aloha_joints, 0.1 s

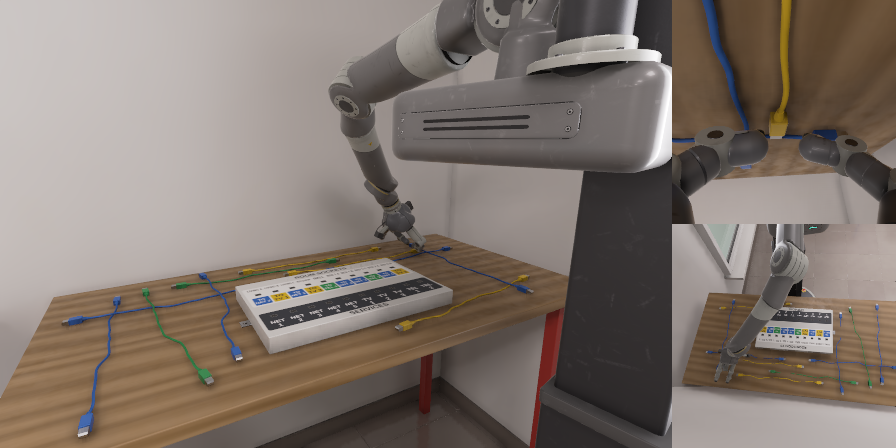R joints 2 95 -48 64 27 27 -26, 626 -458 29, 2 -57 -82, 99 -13 11, 22, tips 0 -24 158, 30 125 157, 0 21 160, -30 122 159. Torso joints 971. Base. Camera -185 521 404, 76 -61 -23, -63 -78 -1
[0.038, 1.654, -0.834, 1.116, 0.470, 0.472, -0.461, 0.15, 0.000, -0.024, 0.158, 0.030, 0.125, 0.157, 0.000, 0.021, 0.160, -0.030, 0.122, 0.159, 0.971, 0.000, 0.000, 0.000]

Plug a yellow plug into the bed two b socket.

[0.044, 1.682, -0.835, 1.089, 0.472, 0.467, -0.446, 0.15, 0.000, -0.024, 0.158, 0.030, 0.125, 0.157, 0.000, 0.022, 0.160, -0.030, 0.126, 0.156, 0.971, 0.000, 0.000, 0.000]
